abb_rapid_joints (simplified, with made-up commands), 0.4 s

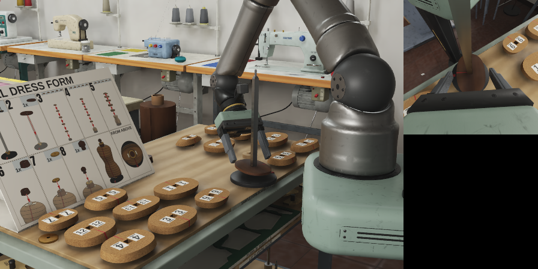R joints 60 47 14 109 -3 70 10, 273 -240 70, -38 59 -71, 82 57 3, 87. Torso joints 570. Base. Camera 147 1045 492, 18 -94 -27, -98 -19 -1
MoveAbsJ [60.4,46.9,13.9,108.6,-3.1,69.6,9.7], v10, fine, tool0;
g_MoveTo 86.8;
Set_torso [569.9];
Set_base [0.0,0.0,0.0];

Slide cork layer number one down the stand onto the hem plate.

MoveAbsJ [54.5,46.7,15.3,104.3,-8.4,75.4,7.6], v100, fine, tool0;
